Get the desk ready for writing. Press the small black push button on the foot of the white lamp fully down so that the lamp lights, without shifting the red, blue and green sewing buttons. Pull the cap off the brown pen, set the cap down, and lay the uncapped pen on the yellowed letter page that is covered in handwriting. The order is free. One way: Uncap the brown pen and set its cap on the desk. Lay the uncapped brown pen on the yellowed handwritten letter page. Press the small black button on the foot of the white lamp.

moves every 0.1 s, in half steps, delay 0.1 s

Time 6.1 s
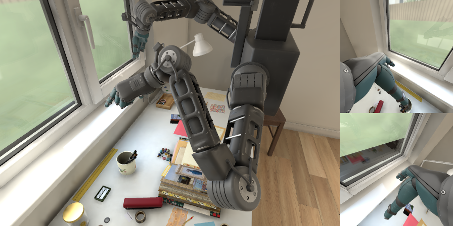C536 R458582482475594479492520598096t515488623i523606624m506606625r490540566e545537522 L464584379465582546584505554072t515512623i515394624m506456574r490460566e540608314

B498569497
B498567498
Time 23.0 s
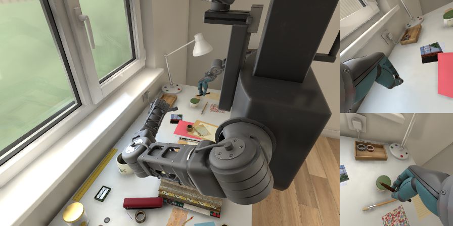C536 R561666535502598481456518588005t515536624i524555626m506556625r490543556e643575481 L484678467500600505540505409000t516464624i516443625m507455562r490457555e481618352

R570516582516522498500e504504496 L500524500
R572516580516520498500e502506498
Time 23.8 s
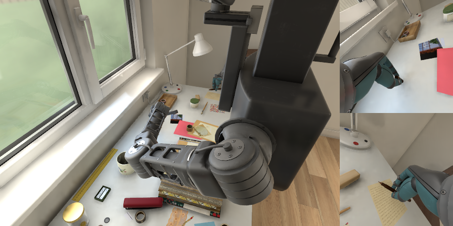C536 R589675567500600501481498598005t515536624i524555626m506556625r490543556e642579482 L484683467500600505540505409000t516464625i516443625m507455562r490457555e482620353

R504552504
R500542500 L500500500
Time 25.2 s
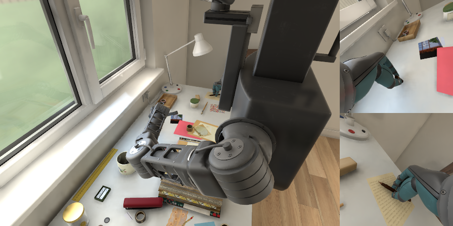C536 R592688569499600505483495598005t514536624i524555626m506556626r490543556e638584485 L484684468500600505540505408000t516464625i516443625m507455562r490457555e483620353

hold
hold
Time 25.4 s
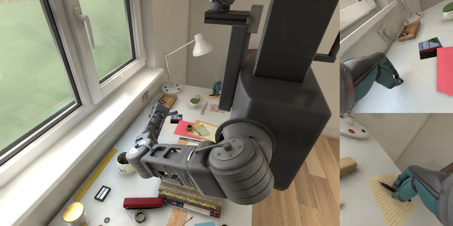C536 R592688569500600505484495599005t515536624i524555626m506556626r490543556e638584486 L485684467500600505540505408000t516464625i516443625m507455562r490457555e483620353

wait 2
L500502500
L500504500
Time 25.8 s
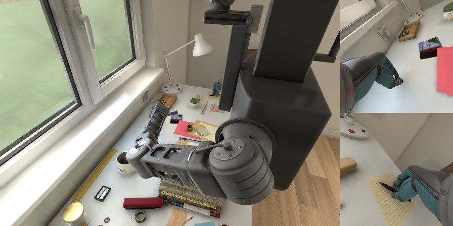C536 R592688569500600505484495599005t514536624i524555626m506556626r490543556e638584485 L484684467500600505540505409000t516464625i516443625m507455562r490457555e483620353

L500506500
L500510500
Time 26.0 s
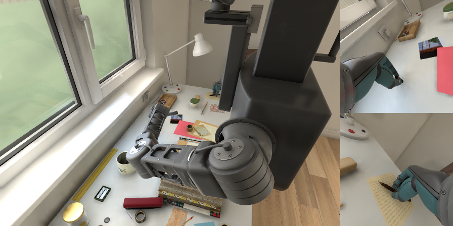C536 R592688569500600505484495599005t514536624i524555626m506556626r490543556e638584485 L484684468500600505540505409000t516464625i516443625m507455562r490457555e483620353

L500500500
hold
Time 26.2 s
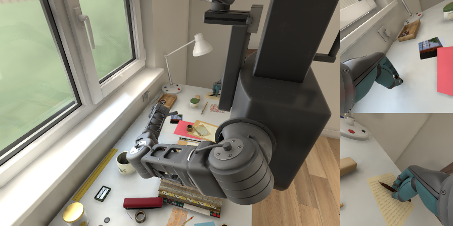C536 R591688569500600505484495599005t515536624i524555626m506556626r490543556e638584485 L484684468500600505540505408000t516464625i516443625m507455562r490457555e484620354

L500500498t500486495
hold
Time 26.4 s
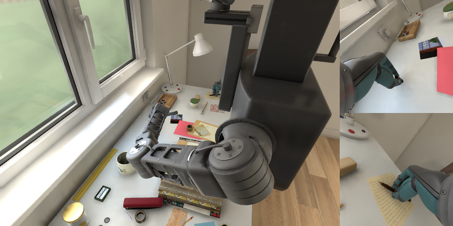C536 R592688569500600505483495598005t515536624i524555626m506556626r490543556e638584486 L484684468500600505540505409000t516464625i516443625m507455562r490457555e483620354

hold
hold
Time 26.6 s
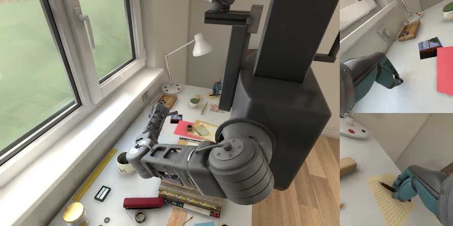C536 R592688569500600505484495599005t515536624i524555626m506556626r490543556e638584485 L484684468500600505540505409000t515464624i516443625m507455562r490457555e483620353

Rt502513496m500493497 Lt501491497i501509497
R500498500t501507498i499498499m500498498r500499503 Lt500497499i500503499
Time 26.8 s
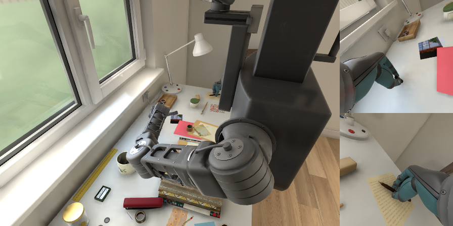C536 R592688569500600505484495599005t515536624i524555626m506556626r490543556e638584485 L484684468500600505540505409000t515464624i516443625m507455562r490457555e483620353

Rt501496500i500508500m500507500r500499505 L500498500t500501500i500499500
R500498500t500489500i500513500m500512500r500497507 L500496500t500503500i499497500
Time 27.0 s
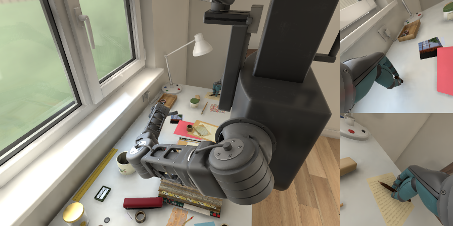C536 R592688569500600505484495599006t515536624i524556626m506557625r490542557e638584485 L484684468500600505540505409001t514465624i516442626m507455562r490457555e483620353

R500494500t500488500i501513499m500512500r500498507 L500482500t500505500i499495500m500500501r500500501
R500486500i500507500m500507500r500499505 L500466498t501518499i500481499m500500502r500502505
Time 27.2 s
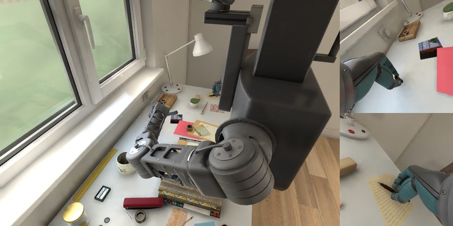C536 R592688569500600505484495599015t515532624i524562626m506563625r490541561e638584485 L484684467500600505540505409003t514466625i516441626m507455562r490457555e483620353

R500466500t500497500 L500450498502500502500t501524500i500476500m500501507r500503506
R500448500 L502440500508500504500i500481500m500503506r500502507
